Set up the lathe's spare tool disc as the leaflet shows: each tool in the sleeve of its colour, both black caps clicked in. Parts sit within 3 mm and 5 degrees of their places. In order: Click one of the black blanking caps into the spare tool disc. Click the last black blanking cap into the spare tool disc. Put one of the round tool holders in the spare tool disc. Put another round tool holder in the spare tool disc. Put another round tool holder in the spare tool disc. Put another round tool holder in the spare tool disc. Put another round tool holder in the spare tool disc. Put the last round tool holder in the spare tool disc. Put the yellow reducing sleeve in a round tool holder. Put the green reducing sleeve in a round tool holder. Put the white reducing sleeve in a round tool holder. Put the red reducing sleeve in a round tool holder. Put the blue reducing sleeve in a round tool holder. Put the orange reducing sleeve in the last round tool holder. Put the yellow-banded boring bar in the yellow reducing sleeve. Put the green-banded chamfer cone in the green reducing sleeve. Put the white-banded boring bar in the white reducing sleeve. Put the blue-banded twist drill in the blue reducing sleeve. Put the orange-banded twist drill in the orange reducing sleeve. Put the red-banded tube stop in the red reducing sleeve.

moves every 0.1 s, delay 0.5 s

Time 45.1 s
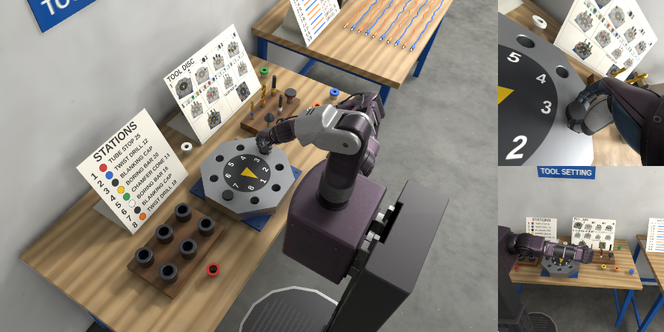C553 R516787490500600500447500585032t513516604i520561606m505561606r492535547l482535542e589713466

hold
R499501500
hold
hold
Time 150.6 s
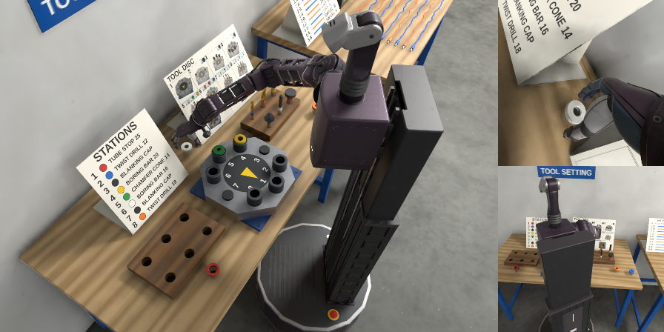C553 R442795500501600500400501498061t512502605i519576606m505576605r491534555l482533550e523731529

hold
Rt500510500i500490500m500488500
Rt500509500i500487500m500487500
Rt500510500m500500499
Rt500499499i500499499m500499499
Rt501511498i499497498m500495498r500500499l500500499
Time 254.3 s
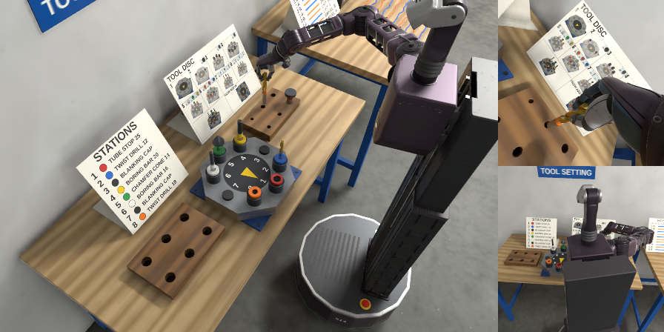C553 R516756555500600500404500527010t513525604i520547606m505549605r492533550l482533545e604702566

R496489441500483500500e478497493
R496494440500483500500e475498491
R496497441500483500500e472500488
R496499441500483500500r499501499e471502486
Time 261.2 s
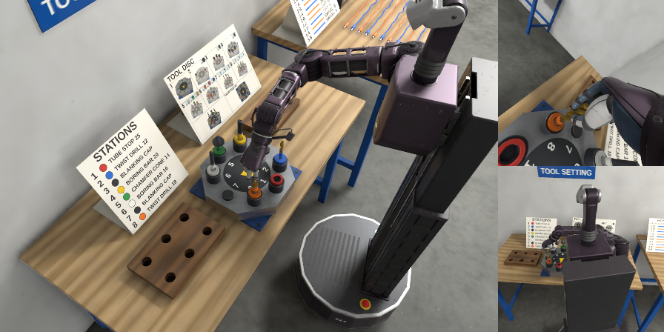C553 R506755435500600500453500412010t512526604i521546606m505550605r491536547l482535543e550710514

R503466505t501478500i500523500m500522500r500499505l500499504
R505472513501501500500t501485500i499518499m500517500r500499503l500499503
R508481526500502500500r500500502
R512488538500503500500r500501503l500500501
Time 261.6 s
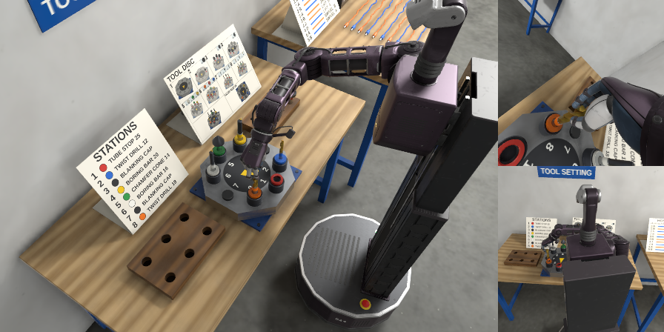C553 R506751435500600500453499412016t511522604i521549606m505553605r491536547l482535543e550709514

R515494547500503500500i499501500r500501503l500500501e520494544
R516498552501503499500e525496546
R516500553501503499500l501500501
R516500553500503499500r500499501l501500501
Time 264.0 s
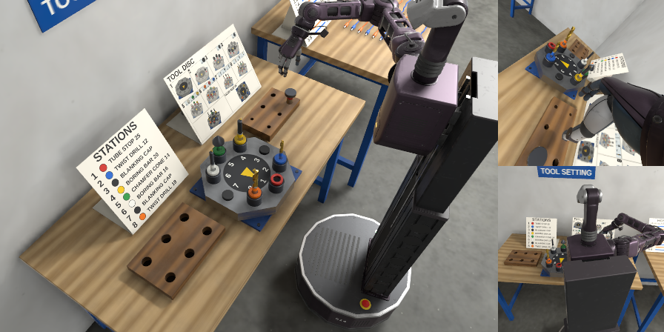C553 R540738547500600500433500426067t513499604i520579606m505579605r492534555l482533550e618696569

R500550501
R500544499
R500534499
R500524499
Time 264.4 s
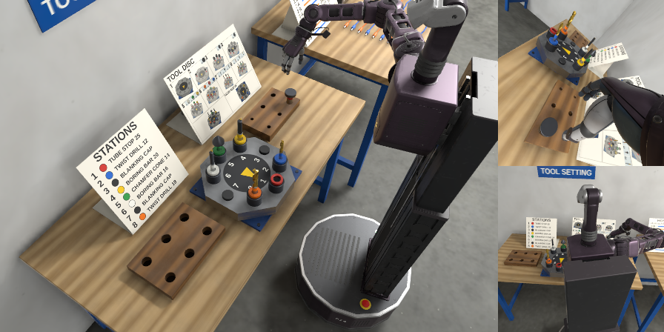C553 R544751562500600500430499429067t513499604i520579606m505579605r492534555l482533550e623698569

R500513498
R501506498
hold
hold
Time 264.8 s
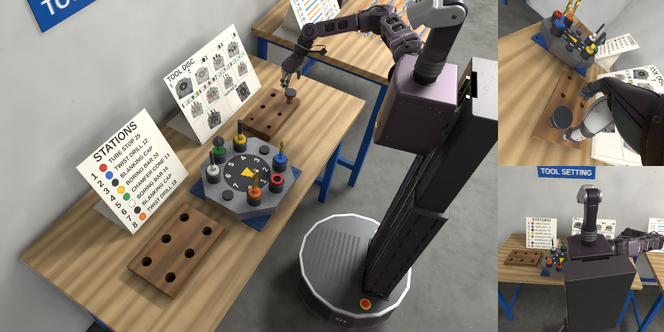C553 R544771563500600500429500430067t513499604i520579606m505579605r492534555l482533550e620704568

hold
hold
hold
R499499499
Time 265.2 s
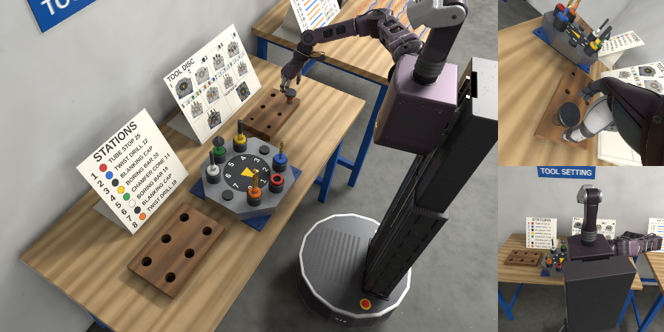C553 R544776563500600500429500430067t513499604i520579606m505579605r492534555l482533550e618707568

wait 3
R499506498
R499513498
R499516498
R500514499
R500508499
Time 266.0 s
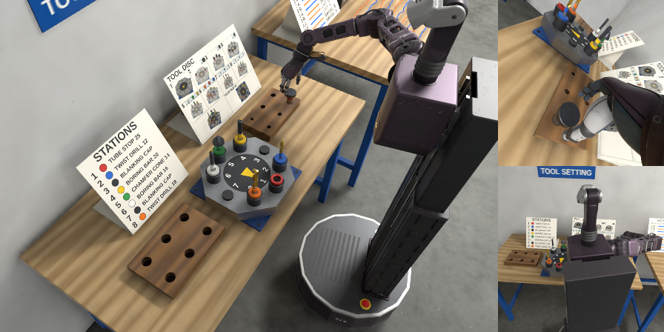C553 R544776563500600500429500430067t513499604i520579606m505579605r492534555l482533550e618707568

hold
hold
hold
Rt500513500i500489500m500488500
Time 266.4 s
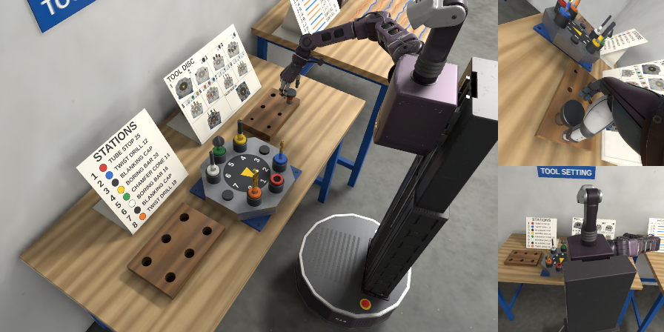C553 R544781563500600500429500430067t513499604i520579606m505579605r492534555l482533550e617709567

hold
Rt500512500i500490500m500488500
Rt500511500i500490500m500488500
Rt500501500i500499500m500499500
Rt500513498i500495499m500496498r500500499l501500499
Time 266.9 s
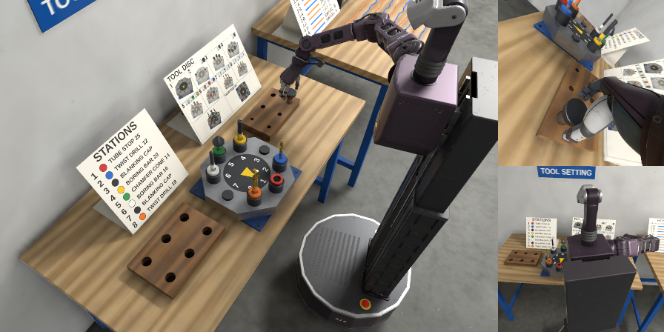C553 R544783562500600500429500430066t513499604i520578606m505578605r492534555l482533550e616710567

Rt501525495i499491498m500492497r500500497l501500498
Rt502531492i499487497m500488496
R500495499t502529492i499486497m500487496l501500498
R500487498t503531492i499483497m500484496r500500498l500500498
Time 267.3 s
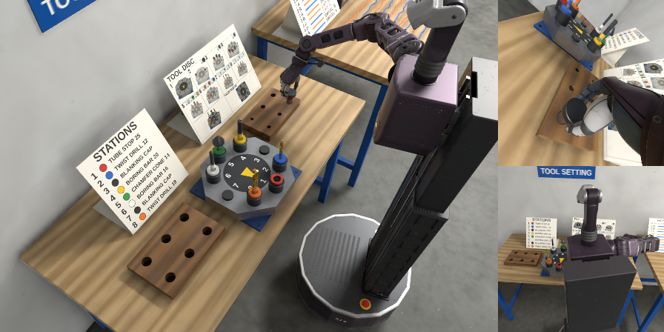C553 R544783563500600500429500430043t513510605i520566606m505565606r492534555l482533550e616710567

R499477498r500500498
R500469498i498483497r500500498l500500498
R500463499t504531491i498484497r500500498
R500460499
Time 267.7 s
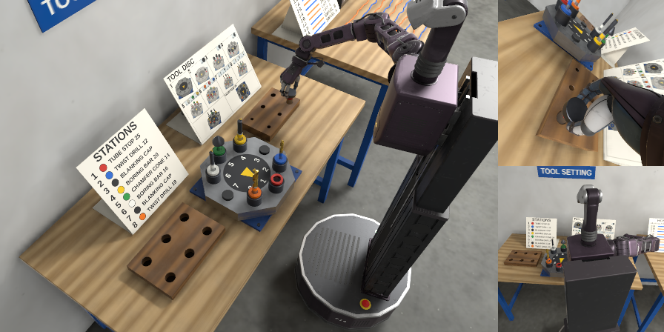C553 R544783563500600500429500430040t512513604i520567605m505565605r492534553l482533548e616710567

R498457496500498500500r500501498l500501498
R495453490500494500500
R489455479499492499500e492489501
R482462468499491499500e482492500
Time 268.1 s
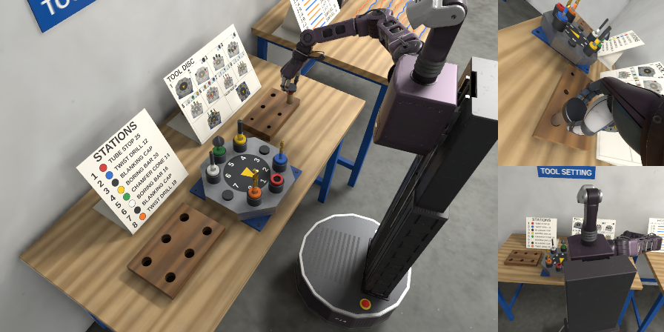C553 R544774563500600501429500430040t512512605i521566605m506565605r492534551l482533546e618707568

R476471458500491500500r500501499l500501499e474495499
R473480452500491500500
R473487448500490500500
R475492446500490500500
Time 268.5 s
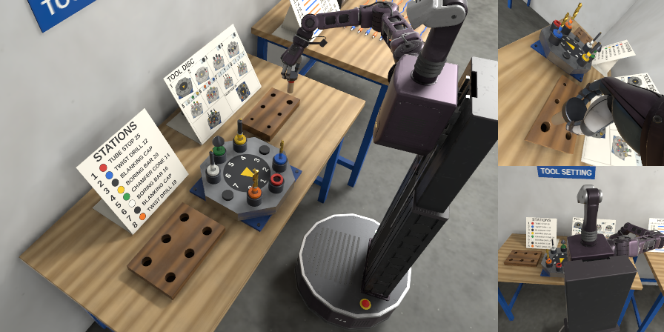C553 R542756560499600501432500426040t514512605i521566605m505564605r492534549l482534544e621701569

R478496445500490500500
R479497443499491501500
R482498443499491501500
R486498443500490500500e466501484
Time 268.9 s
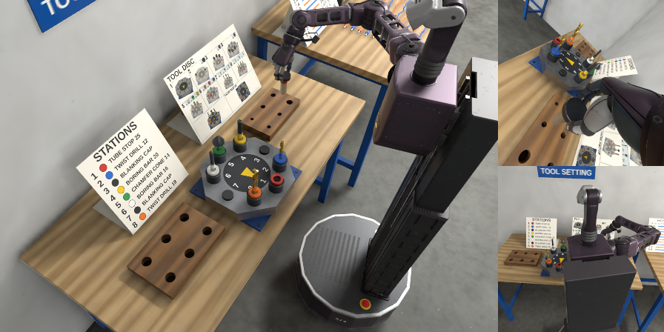C553 R532746543500600500443500418040t514512605i521566605m505564605r492535548l482535543e611699568

R491498441500490500500
R494497440500491500500
R497498439500491501500
R500497440500490501500
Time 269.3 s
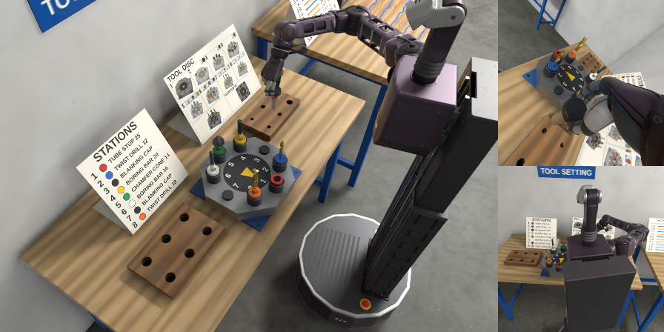C553 R522745521500600500454500411040t514512605i521566605m505564605r492535548l482535543e595702564

R504498440500490500500
R508498440500490500500e471500473
R510499440499491500500e473500472
R511498441499491500500e473500469
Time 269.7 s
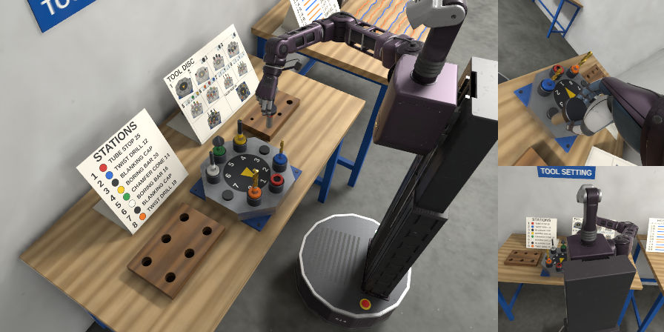C553 R518745498501600500467501406040t514512605i521566605m505564605r492535548l482535543e581703556

R511502445500491500500e476503468
R511506452500492501500e480506469
R510512463500493501500e487509476
R506515479499495500500e494511485
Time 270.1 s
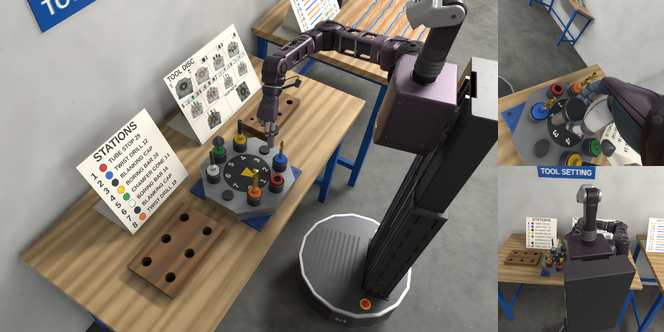C553 R520745473500600501481501402040t514512605i521566605m505564605r492535548l482535543e568705546

R503514491e498509492
R502508497
R501502499
hold
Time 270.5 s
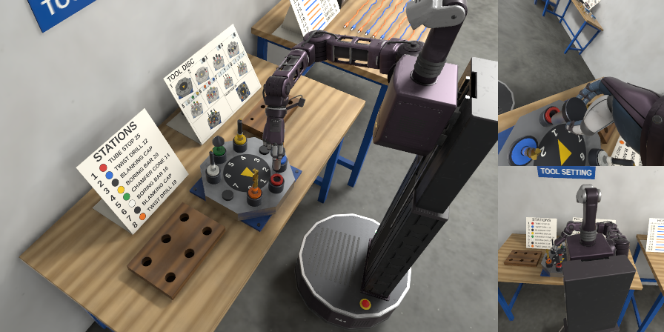C553 R524748452500600500493500400040t514512605i521566605m505564605r492535548l482535543e558706533

hold
hold
hold
hold
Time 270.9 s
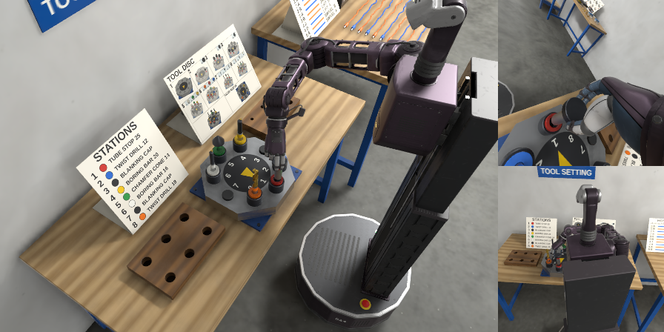C553 R524753448500600500496500400040t514512605i521566605m505564605r492535548l482535543e556709529

R502498500
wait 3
R501499499
R501501499
R500503499501500501500
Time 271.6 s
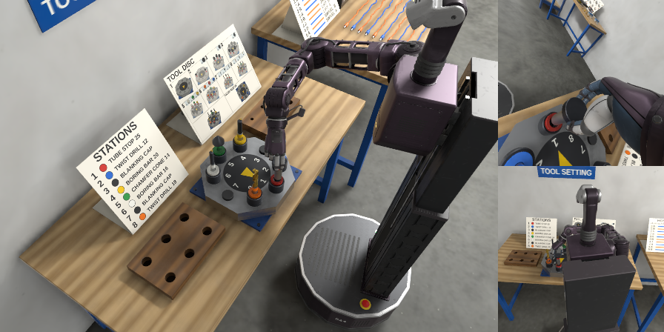C553 R525753449500600500496500400040t514512605i521566605m505564605r492535548l482535543e557710529

R500504499
R500504499500500501500
R501504499
R501504500
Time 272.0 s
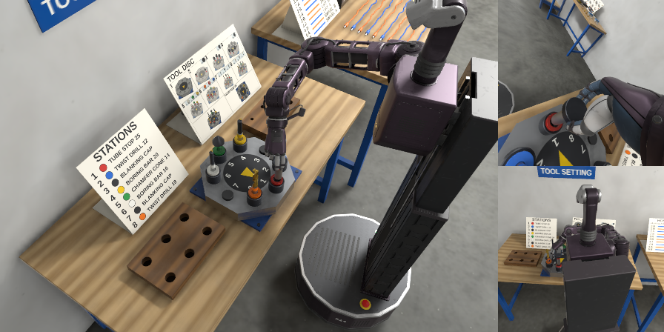C553 R525753449500600500496500400040t514512605i521566605m505564605r492535548l482535543e557710529

R501504499
R501504499
R501504499
R501504499
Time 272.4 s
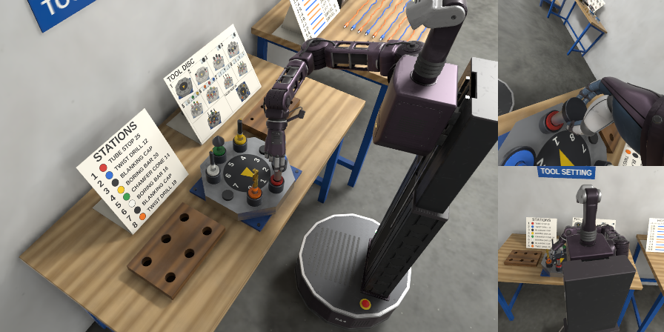C553 R524755449499600500496500400040t514512605i521566605m505564605r492535548l482535543e557711529

R501504499
R502504499
R501504499
R501504499
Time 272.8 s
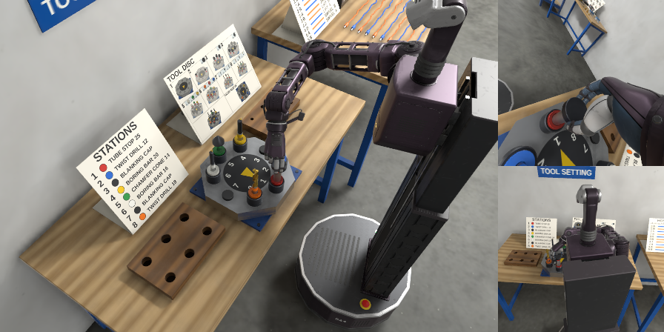C553 R524758449499600500496500400040t514512605i521566605m505564605r492535548l482535543e557712529

R501504499
R501504499
R501504499
R501504499
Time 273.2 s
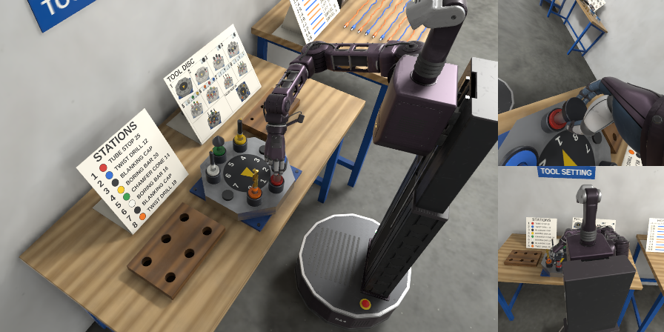C553 R524760449499600500496500400040t514512605i521566605m505564605r492535548l482535543e558714529

R501504499
R501505499
R501505499
R501504499
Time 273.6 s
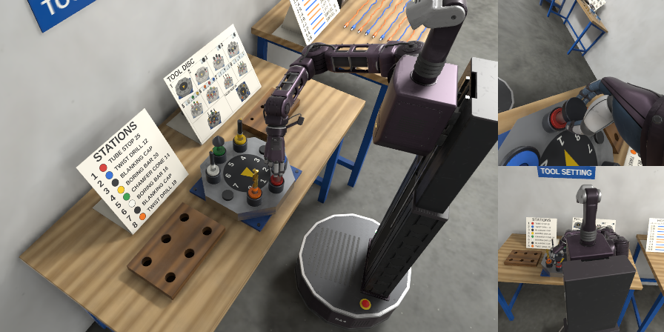C553 R524763449499600500496500400040t514512605i521566605m505564605r492535548l482535543e558715528

R501504499
R502505499
R501498499
hold
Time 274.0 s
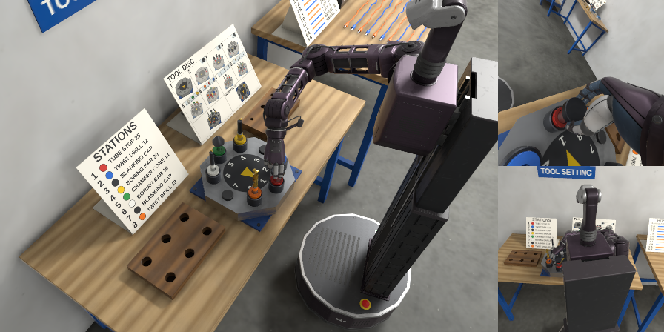C553 R524765449499600500496500400040t514512605i521566605m505564605r492535548l482535543e558717528

hold
R501499499
hold
hold
